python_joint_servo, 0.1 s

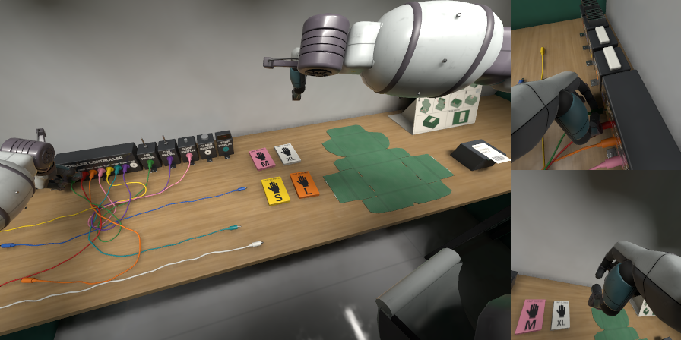R joints 128 76 -102 130 -142 88 -91, 661 -420 369, 29 -19 -94, 77 -53 35, 6, tips 24 40 133, 26 78 136, 9 54 93. L joints 84 33 -63 55 45 -71 115, 965 370 35, 32 -39 -86, -12 -92 37, 0, tips 25 -44 133, 29 -70 135, 9 -56 79. Torso joints 490. Base. Head -27 47. Camera 180 -36 655, 61 -31 -73, -45 -89 0
right.servo_j([2.233, 1.322, -1.783, 2.261, -2.478, 1.538, -1.595])
right.gripper.move(0.006)
right.move_thumb(0.024, 0.040, 0.133)
right.move_index(0.026, 0.078, 0.136)
right.move_middle(0.009, 0.054, 0.093)
left.servo_j([1.461, 0.583, -1.104, 0.962, 0.784, -1.245, 2.006])
left.gripper.move(0.000)
left.move_thumb(0.025, -0.044, 0.133)
left.move_index(0.029, -0.070, 0.135)
left.move_middle(0.009, -0.056, 0.079)
torso.move(0.490)
base.move(0.000, 0.000, 0.000)
head.move(-0.470, 0.821)

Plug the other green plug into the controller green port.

right.move_thumb(0.023, 0.039, 0.133)
right.move_index(0.026, 0.077, 0.136)
left.servo_j([1.464, 0.578, -1.104, 0.952, 0.784, -1.243, 2.003])
left.move_thumb(0.028, -0.061, 0.125)
left.move_index(0.031, -0.054, 0.126)
left.move_middle(0.009, -0.055, 0.078)
